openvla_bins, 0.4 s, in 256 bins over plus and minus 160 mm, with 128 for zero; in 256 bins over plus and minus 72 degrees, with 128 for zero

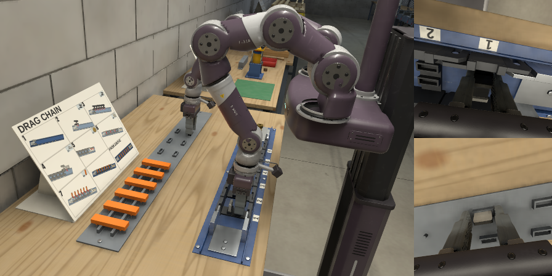R -70 -38 1495, -7 89 44, -25 41 -88, 40. L 99 202 1023, -7 90 44, -25 41 -88, 29. Base. Camera 656, 7 -90 -44

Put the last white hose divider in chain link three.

128 128 128 128 128 128 1 128 127 128 128 128 128 114 128 128 128
